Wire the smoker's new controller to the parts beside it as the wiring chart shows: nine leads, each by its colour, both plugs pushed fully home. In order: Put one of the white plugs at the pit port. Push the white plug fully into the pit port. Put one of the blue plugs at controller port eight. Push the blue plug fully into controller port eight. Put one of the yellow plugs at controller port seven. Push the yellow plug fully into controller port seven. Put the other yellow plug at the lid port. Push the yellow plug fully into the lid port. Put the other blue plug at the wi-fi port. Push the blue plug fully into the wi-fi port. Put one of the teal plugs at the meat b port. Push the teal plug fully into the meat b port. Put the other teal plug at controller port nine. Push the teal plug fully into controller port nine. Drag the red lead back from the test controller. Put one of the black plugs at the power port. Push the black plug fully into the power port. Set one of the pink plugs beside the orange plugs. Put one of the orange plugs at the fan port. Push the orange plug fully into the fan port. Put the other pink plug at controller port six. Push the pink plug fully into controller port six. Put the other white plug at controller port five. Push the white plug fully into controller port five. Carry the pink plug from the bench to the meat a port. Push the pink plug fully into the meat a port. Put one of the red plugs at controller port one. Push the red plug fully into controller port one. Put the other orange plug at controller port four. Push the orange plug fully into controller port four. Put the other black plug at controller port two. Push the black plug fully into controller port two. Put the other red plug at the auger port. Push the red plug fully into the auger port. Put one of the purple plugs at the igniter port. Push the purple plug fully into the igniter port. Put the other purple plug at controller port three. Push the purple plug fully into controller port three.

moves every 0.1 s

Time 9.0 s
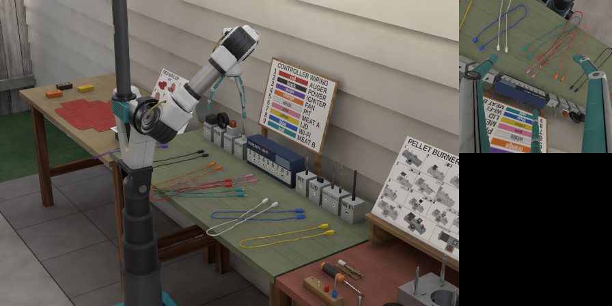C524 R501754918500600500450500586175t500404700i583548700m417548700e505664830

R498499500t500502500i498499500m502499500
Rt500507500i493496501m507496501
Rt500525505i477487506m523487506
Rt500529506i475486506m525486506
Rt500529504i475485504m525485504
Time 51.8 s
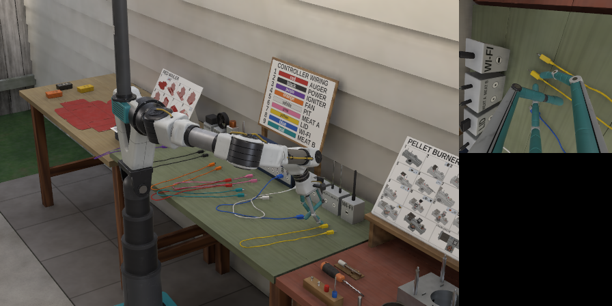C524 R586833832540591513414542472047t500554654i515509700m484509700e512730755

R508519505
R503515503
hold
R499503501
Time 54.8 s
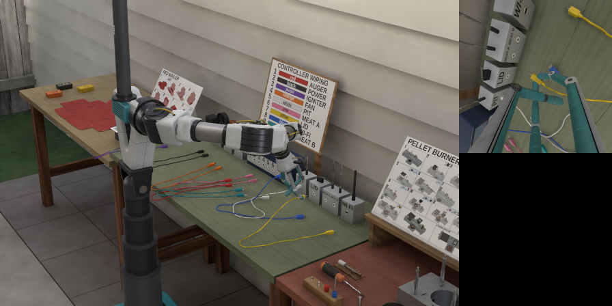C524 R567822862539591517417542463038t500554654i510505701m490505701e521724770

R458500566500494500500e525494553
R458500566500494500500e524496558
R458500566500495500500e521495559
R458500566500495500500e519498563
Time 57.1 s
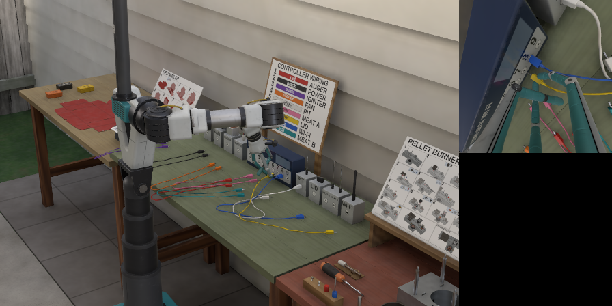C524 R542832930535591524425542449038t500554654i510505701m490506701e533728833

R504498506
R505498507
R506498507500501500500
R508497507
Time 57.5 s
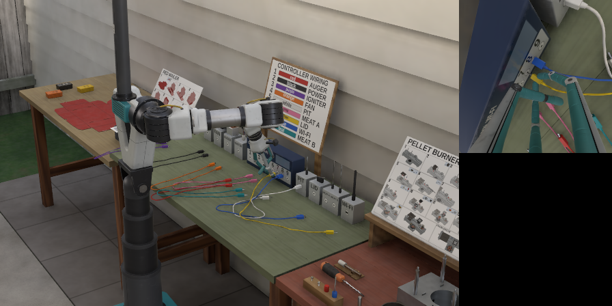C524 R544831931536591523424542451038t500554654i510505701m490506701e533729835

R508497507
R509496507
R508497506
R507497506
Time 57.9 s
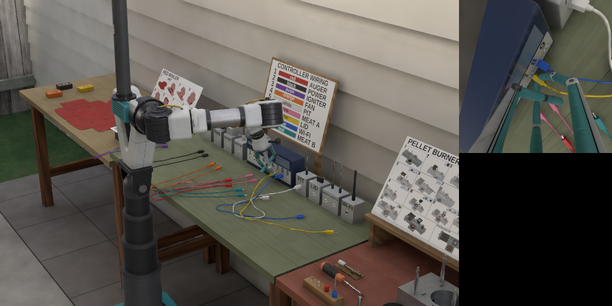C524 R546831933535591522423542451041t500554654i510509701m490510701e533729836

R505498504
hold
R501500501
R499501500
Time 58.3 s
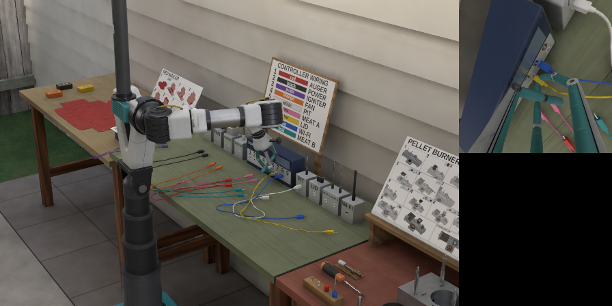C524 R547830933535591522423542451043t500554654i510511701m490512701e533729836

hold
R499500500
hold
hold
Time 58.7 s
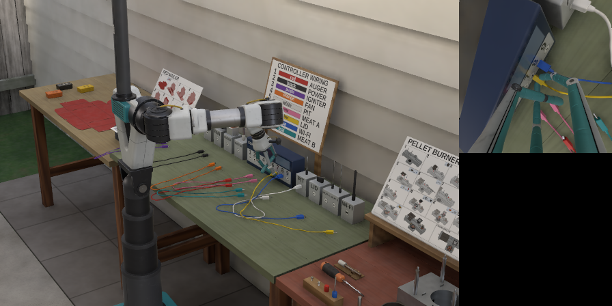C524 R546831933535591523424542451042t500554654i510510701m490510701e533729836

hold
Ri507504500m493504500
Ri506504500m494504500
hold
Ri504501500m497501500
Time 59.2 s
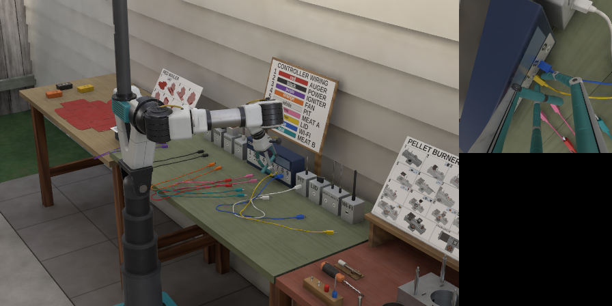C524 R547831933536591523424542451050t500554654i515513701m484514701e533729836

Ri504500500m500499500
Ri504498500m501498500
Ri503496501
Ri502495501m501499500
Ri501494502
hold
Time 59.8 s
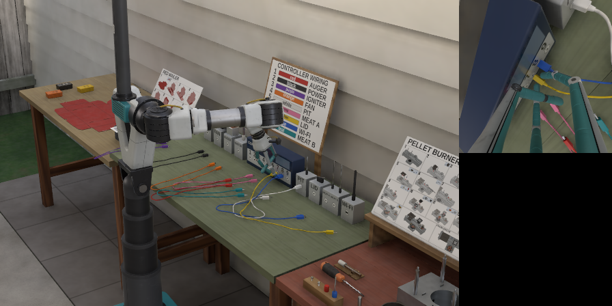C524 R547831933536591523424542451047t500554654i514509702m485512701e533729836

Ri501496501
Ri502501500
Ri502506499
Ri501510498
R497499499i502513498
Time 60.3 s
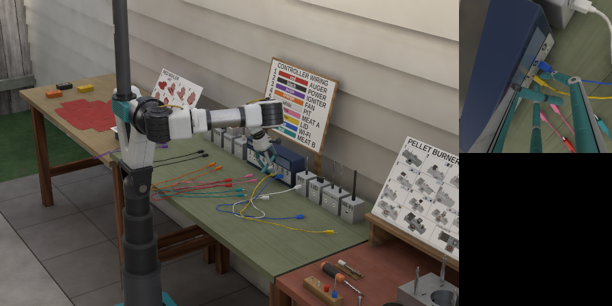C524 R547831933536591523424542451048t500554654i514512701m485512701e533729836

R492500496500499500500i503510499
R487501492500498500500i502498500m499499499
R485502491i501492501m498499499
R486503491500498500500i500491500m498499499
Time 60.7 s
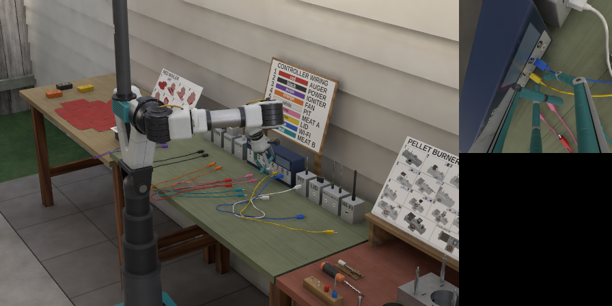C524 R544831931535591523424542450051t500554654i517516700m485511700e533729835

R490502494i500495500
Rm499499499
hold
hold
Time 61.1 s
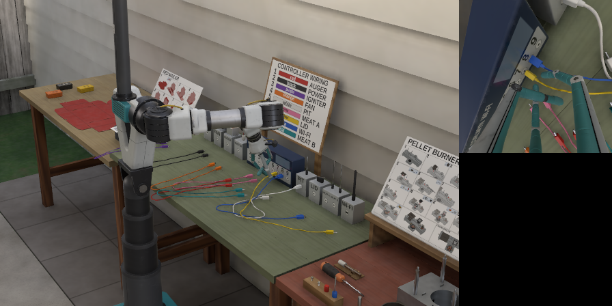C524 R542832930535591524425542449049t500554654i517511700m483510699e533729833

hold
Ri490494499m511493500
Ri486491498m514492499
hold
Ri493496498m506497498
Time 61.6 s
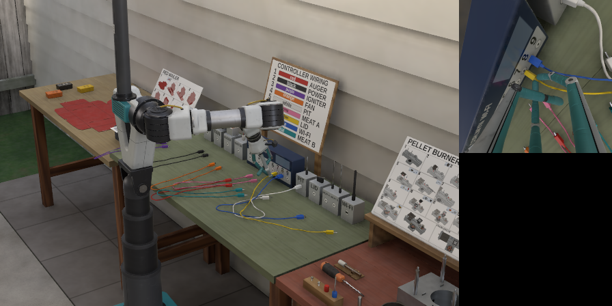C524 R542832930535591524425542449035t500554654i508504700m492504700e533729833

R499499501i489494496m510495496
Ri485492494m514494494
Ri481490493m518493493
Ri479490491m521492491
Ri477491490m524492489
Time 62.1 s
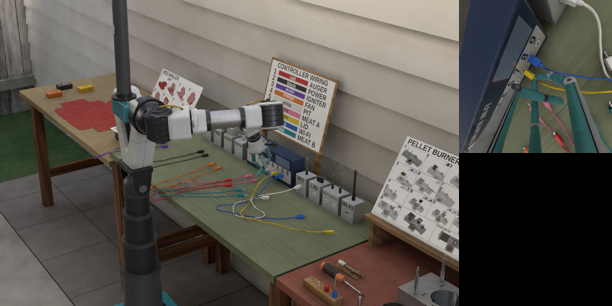C524 R542832930535591523425542449032t500554654i507502699m493501699e533729833

Ri475492489m525494489
hold
hold
R502498503
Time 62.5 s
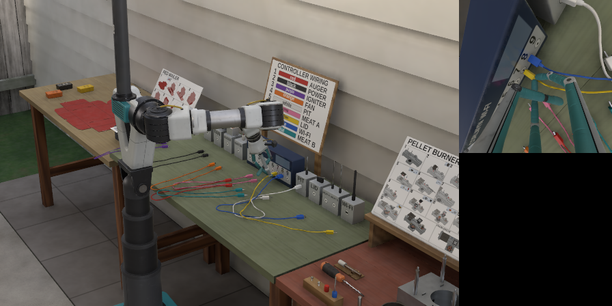C524 R542832930535591523425542449032t500554654i507502699m494501698e533729834

R505497504
R507496505
R509496507
R510496508i497499499m503498500
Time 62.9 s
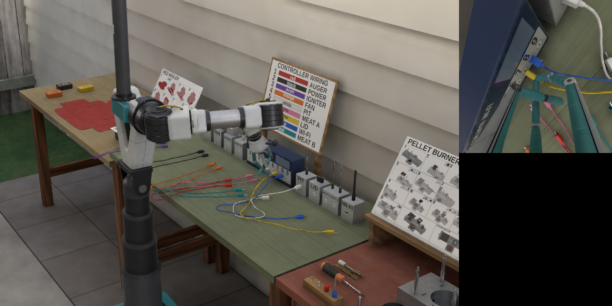C524 R542832930534591523424541449032t500554654i505505699m495505699e533729834

R511497508i495496498m505495499e499498505
R510498507i493491496m507490497e499498504
R508500505i490483493m509482494
Ri486477491m511476492
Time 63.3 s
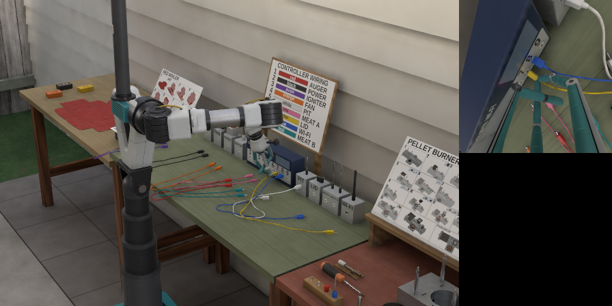C524 R543831931534591523424541449036t500554654i506508699m495508699e533729835

R507501504i487473489m513472489
R504501502501500498500
R499502499
R500501499
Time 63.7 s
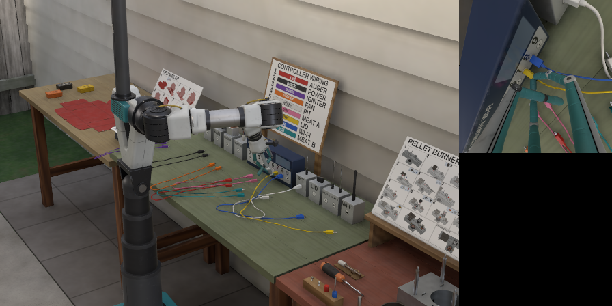C524 R542832930534591523425541449033t500554654i507496697m494496697e533729835

hold
hold
hold
hold
Ri515509502m485509502
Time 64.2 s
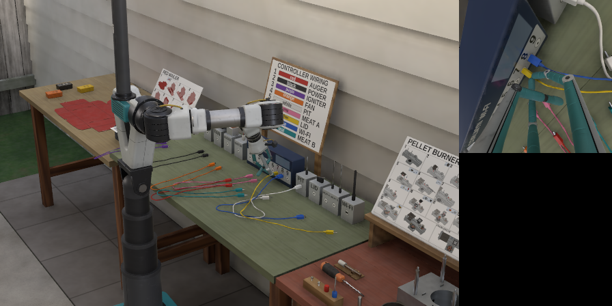C524 R542833930534591523425541449035t500554654i507493696m494493697e533729834

Ri514508501m486508501
Ri514508501m486508501
Ri511508501m487509501
Ri502506502m497506502
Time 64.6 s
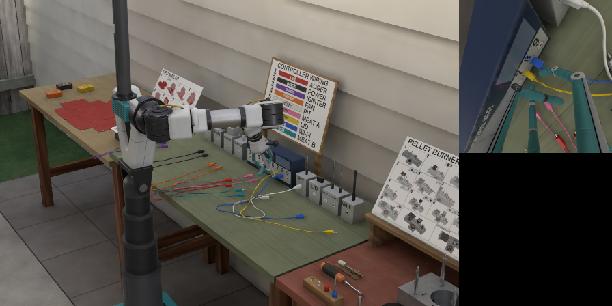C524 R543832931535591524425542449053t500554654i522503697m476505698e533729834

Ri499506503m502503502
Ri495506504m505500501
Ri494505503m504499500
Ri497501500m502501500
